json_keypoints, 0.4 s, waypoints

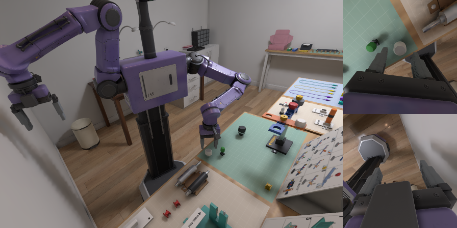R 204 -487 397, 0 0 -100, 0 -100 0, 94. L 371 124 78, 0 0 -100, -50 -87 0, 57. Base. Camera 850 -295 682, -77 36 -53, 48 87 -10
{"right": {"points": [204.2, -487.2, 517.1, 204.2, -430.2, 397.1, 204.2, -544.2, 397.1]}, "left": {"points": [370.7, 124.3, 198.0, 351.4, 90.8, 78.1, 389.7, 157.7, 78.0]}, "base": [0.0, 0.0, 0.000]}

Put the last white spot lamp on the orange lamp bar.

{"right": {"points": [203.8, -487.0, 517.3, 203.8, -430.0, 397.3, 203.8, -544.0, 397.3]}, "left": {"points": [368.7, 124.4, 156.7, 351.1, 93.9, 36.8, 385.9, 154.7, 36.7]}}
